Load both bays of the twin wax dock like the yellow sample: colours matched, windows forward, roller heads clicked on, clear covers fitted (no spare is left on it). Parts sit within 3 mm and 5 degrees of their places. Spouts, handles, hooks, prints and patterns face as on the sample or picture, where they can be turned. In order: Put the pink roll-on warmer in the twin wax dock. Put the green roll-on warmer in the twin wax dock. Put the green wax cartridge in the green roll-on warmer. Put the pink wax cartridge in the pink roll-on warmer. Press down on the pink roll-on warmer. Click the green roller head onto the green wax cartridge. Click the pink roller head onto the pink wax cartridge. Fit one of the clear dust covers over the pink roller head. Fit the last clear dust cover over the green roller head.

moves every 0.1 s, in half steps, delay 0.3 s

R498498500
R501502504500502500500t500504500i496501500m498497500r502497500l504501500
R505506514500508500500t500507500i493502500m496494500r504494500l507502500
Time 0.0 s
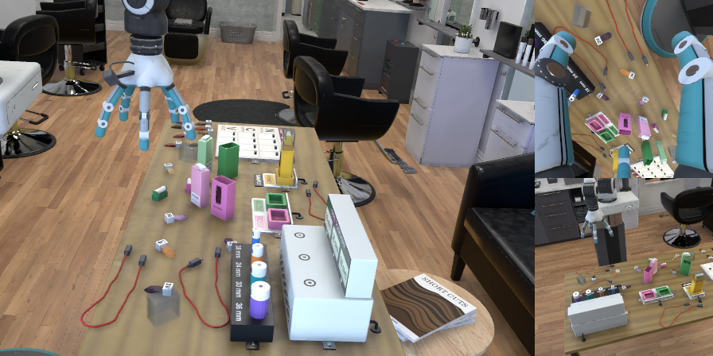C524 R445593507500600500487500599158t500410647i585472647m553573647r447573647l415472647e364472529

R513510530500514500500t500510500i491503500m494492500r506492500l509503500
R523516547500518500500t500510500i490503500m494492500r506492500l510503500
R532522562500520500500t500509500i490503500m494491500r506491500l510503500
R537526573500520498500t500506500i490504500m494491500r506491500l510504500
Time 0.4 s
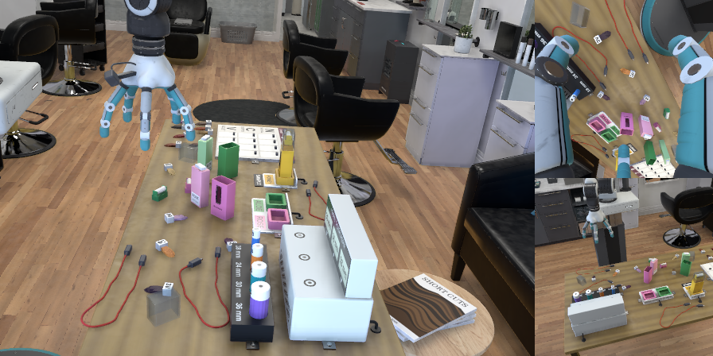C524 R447595511500600500493500600150t500417647i579474647m549567647r451567647l421474647e366473529

R540530580500520498500t500505500i490504500m494491500r506491500l510504500
R541530583502522499500t500505500i490504500m493491500r507491500l510504500
R541530583502522500500t500507500i490503500m493491500r507491500l510503500
R541530583500520500500t500508500i489503500m493491500r507491500l511503500
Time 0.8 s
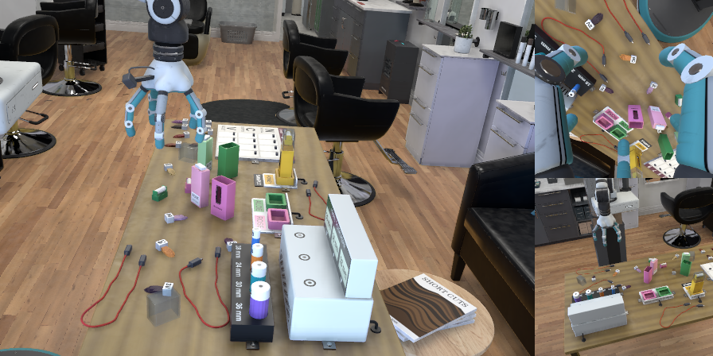C524 R455601527500600499508501600126t500427647i567478647m541556647r459556647l433478647e375475532

R539530582500520498500t500508500i489503500m493491500r507491500l511503500
R540532580502520499500t500508500i489503500m493491500r507491500l511503500
R540536580502522499500t500509500i489504500m493491500r507491500l511504500
R540540578500522498500t500509500i489504500m493490500r507490500l511504500
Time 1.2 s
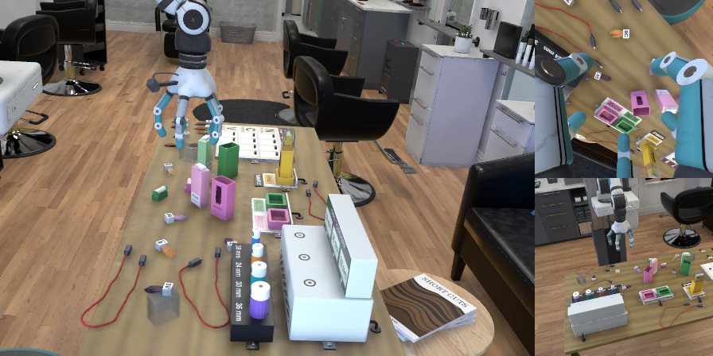C524 R465608545499600499524501597103t500436647i554482647m533546647r467546647l446482647e386481538

R537548573500520498500t500509500i495502500m497495500r503495500l505502500
R534556568502520499500t500509500i495502500m497495500r503495500l505502500
R530564561502520499500t500510500i497501500
R524572551500522498500t500502499i497501499m498497499r502497499l503501499
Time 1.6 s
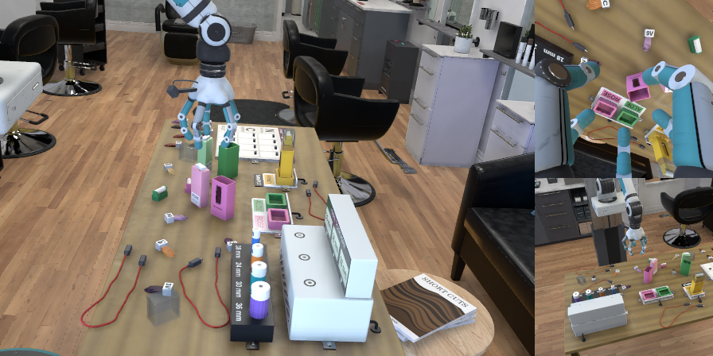C524 R474617563500600499540501592079t500446647i543486647m526536647r474536647l457486647e398489546

R517572537500522498500t500507498i488504497m493490497r507490497l512504497
R511566521502520499500t500503500i499500500m500500499r500500499l501500500
R504552509502518499500t500502500i498501500m499499500r501499500l502500500
R500534500500514500500t500507499i494502498m496495498r504495498l506502498
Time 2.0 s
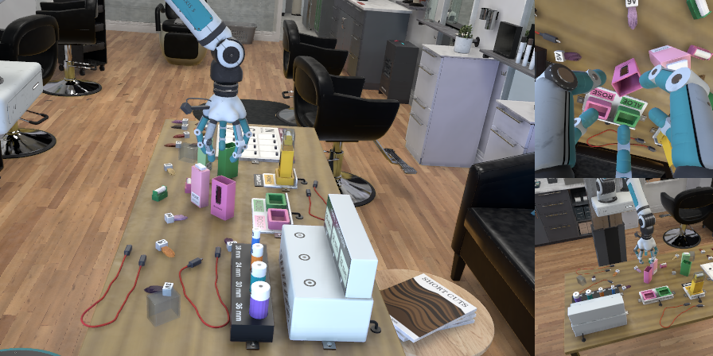C524 R480633575500600499555501584067t500454646i538488646m523532646r477532646l462488646e408501554

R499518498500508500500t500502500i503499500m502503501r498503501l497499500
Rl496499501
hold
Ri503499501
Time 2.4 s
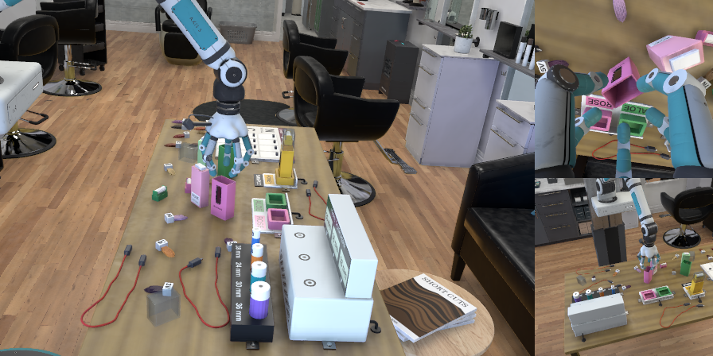C524 R481642577500600500563501578057t500460646i533489645m520528645r480528645l467489645e412507556

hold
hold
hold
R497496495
